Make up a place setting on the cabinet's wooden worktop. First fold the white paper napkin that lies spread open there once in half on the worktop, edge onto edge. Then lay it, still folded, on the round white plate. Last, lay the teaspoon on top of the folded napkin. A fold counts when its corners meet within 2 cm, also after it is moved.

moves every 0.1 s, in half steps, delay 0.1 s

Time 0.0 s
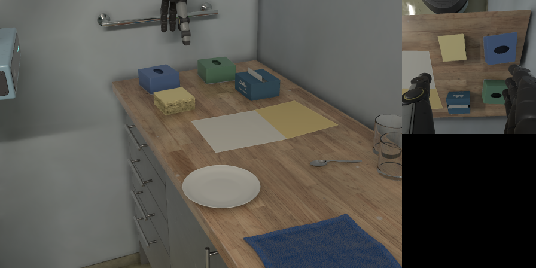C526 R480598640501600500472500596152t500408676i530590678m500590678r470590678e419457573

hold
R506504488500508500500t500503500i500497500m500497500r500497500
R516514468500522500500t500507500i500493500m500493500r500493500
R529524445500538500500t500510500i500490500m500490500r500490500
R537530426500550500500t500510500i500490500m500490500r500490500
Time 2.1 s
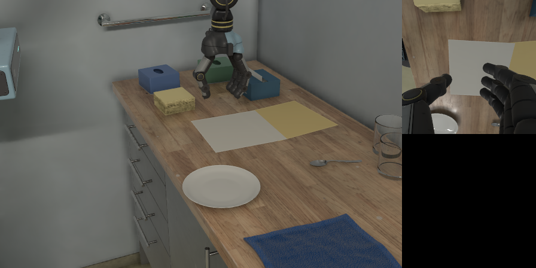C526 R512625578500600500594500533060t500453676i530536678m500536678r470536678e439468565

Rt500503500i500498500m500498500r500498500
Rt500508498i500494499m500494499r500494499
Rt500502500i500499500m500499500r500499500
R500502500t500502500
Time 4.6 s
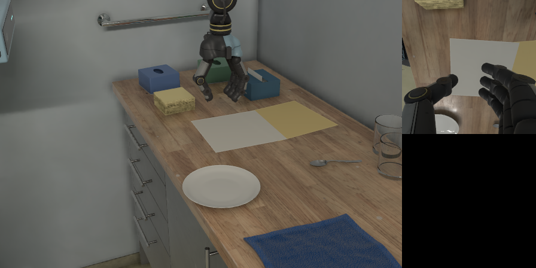C526 R511629576499600500594501533046t500465675i530534678m500534678r470534678e450462568

R467562470498500504500
R467562470498500504500
R468558471
R475552474500500503500
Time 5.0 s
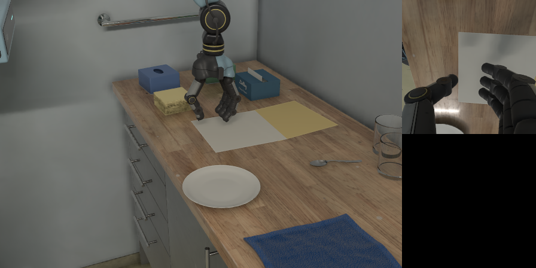C526 R504642570496600498594504533046t500465675i530534678m500534678r470534678e456469566

R484538482500500503500
R490526493
R497518500
R499516498
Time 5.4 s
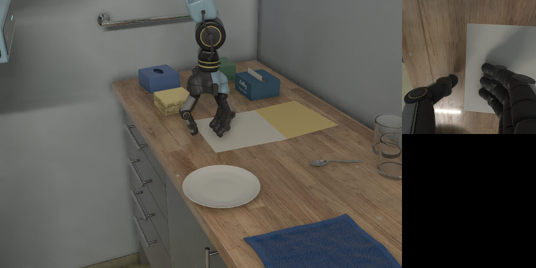C526 R500651566494600498594506532046t500465675i530534678m500534678r470534678e460475565

R499516498
Ri500501501m500501501r500501501
hold
Ri500503502m500503502r500503502
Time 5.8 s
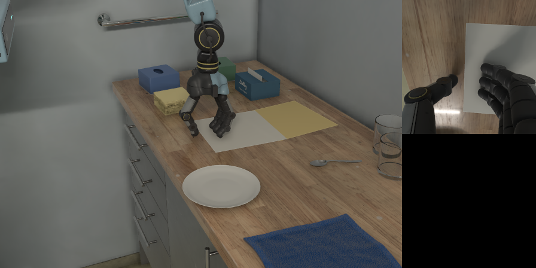C526 R501651566496600498594504533044t500465675i530532677m500532677r470532677e460475564

R496512498
R492508496
R485506494i500503502m500503502r500503502
R470506487i500503501r500503501
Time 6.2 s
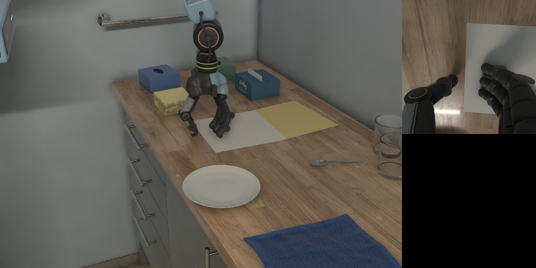C526 R500651566496600498594504533046t500465675i530534678m500534678r470534678e460474564

R457506483
R448506482498498504500
R448508482i500499500r500500501
R447508480r500499500
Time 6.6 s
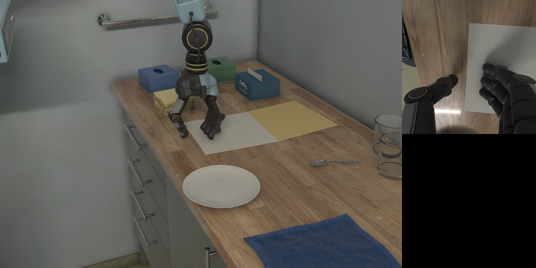C526 R492651563496600498594504533047t500465675i530536679m500535679r470536679e460472562

R449506479498498504500i500498500m500499500
R449506479r500498500
R449506479i500498500r500498500
R447506480m500499500
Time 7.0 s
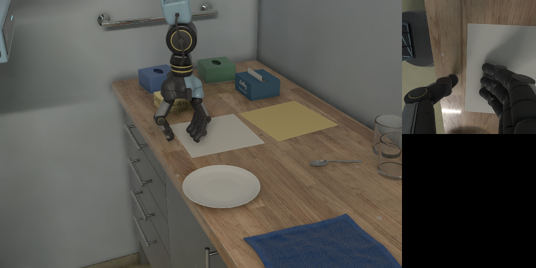C526 R482651559496600498594504534047t500465675i530535679m500535679r470535679e459469559

R448506482498498504500
R450506480m500499500r500498500
R449506479500498503500i500499500m500499500r500498500
R449506479500498503500r500499499
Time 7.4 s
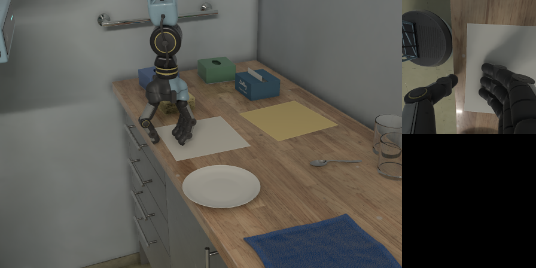C526 R472651555496600498594505535046t500465675i530534678m500534678r470533679e459467556

R449504479m500499500
R452504484498498504500m500499500
R459504486r500501500
R477504490m500499500
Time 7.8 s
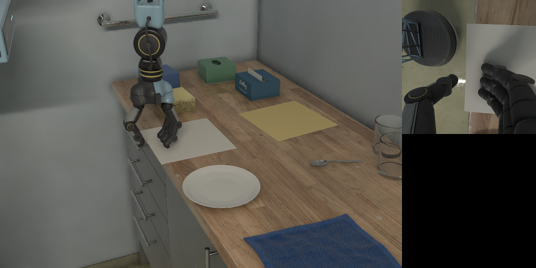C526 R462651551495600498593505536046t500465675i530533678m500534678r470533678e460466552

R491504494
hold
hold
hold
hold
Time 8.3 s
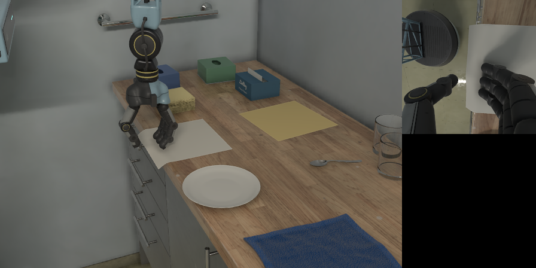C526 R460651550495600498593505536045t500465675i530533678m500533678r470533678e460466551

R495498496504500489500i500501500
R490492493507500477500
R483494491511498469500e527508414
R478502491513498465500m500501500
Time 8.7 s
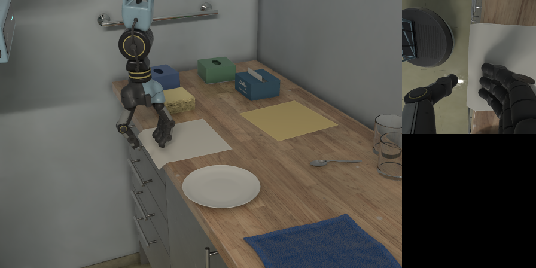C526 R459650550506600502593494537045t500465675i530534678m500533678r470533678e461466545

R478512491513500465500
R481516492515500463500
R486514495515500463500
R492514496515500463500
